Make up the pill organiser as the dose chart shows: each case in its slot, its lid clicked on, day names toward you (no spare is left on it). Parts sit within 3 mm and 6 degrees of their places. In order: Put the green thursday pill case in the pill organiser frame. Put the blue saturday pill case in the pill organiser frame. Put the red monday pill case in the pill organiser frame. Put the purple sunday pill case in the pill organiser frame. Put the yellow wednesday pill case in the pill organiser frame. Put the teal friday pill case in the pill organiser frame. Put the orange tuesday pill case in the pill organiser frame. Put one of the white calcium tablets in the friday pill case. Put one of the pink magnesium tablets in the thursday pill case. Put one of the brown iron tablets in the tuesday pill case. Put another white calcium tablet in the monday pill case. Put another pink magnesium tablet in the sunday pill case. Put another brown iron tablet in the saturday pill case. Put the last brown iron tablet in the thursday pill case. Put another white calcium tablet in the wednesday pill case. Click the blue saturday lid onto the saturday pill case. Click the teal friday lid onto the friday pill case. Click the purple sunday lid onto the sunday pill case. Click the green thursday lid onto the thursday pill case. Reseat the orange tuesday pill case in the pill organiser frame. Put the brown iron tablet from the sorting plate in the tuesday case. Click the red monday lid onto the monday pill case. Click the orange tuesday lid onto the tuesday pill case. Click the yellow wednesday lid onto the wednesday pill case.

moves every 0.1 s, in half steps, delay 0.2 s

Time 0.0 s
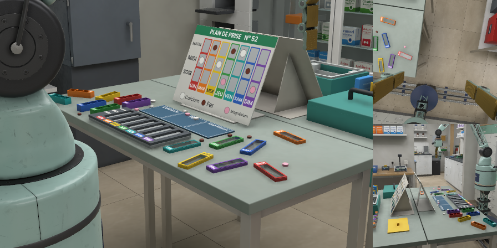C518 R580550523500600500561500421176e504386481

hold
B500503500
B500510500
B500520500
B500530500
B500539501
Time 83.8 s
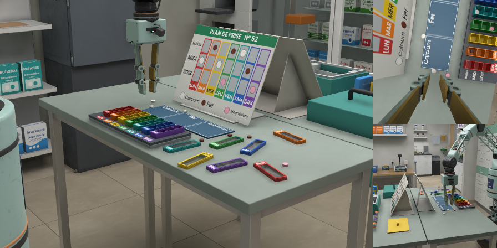C518 R465616741499600498421498439032e434465654

R511516544
R504516522
R502510508
hold
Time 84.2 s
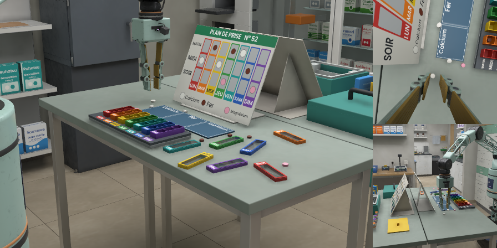C518 R467618754499600498421498439032e434477658

hold
hold
R500520500
R500538500
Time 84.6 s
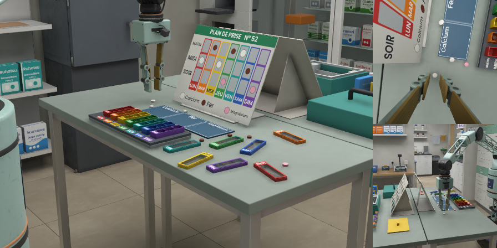C518 R467619755500600500421500439032e434476658

R501550502
R500544500
R500528500
R500514500
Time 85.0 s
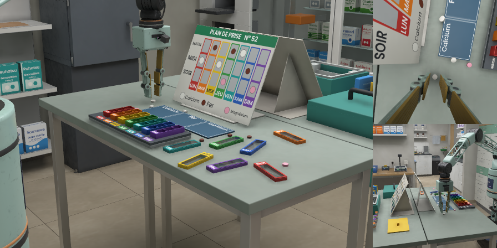C518 R467627755500600500421500439032e435482660

R500504500
hold
hold
R500498500500500500485
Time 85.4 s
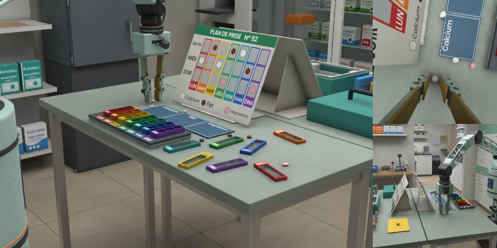C518 R467630755500600500421500439032e435483660

hold
hold
hold
hold
hold
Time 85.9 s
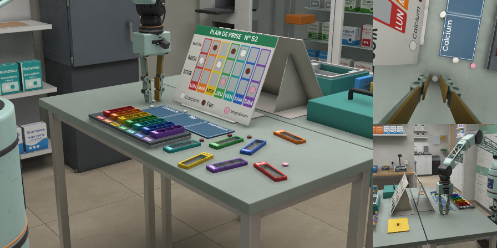C518 R467630755500600500421500439032e435483660

hold
hold
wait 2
R500476500
R497452495
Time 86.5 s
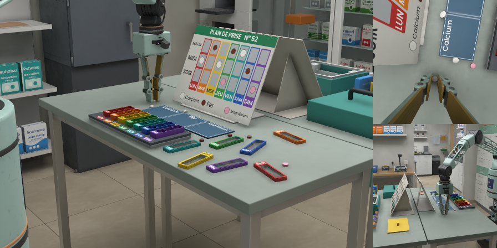C518 R467630755500600500421500439017e435483660

R488434470
R475438445
R464458419
R457482405
